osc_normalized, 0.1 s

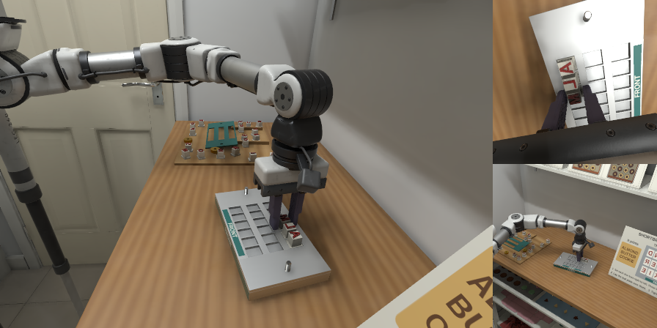R 745 -316 37, 1 0 -100, -100 -4 -1, 26. Base. Camera 571 -639 329, 26 85 -45, 96 -26 5

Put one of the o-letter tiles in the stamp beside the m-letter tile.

[0.000, 0.000, 0.057, 0.000, 0.000, 0.000, 0.42, 0.000, 0.000, 0.000]
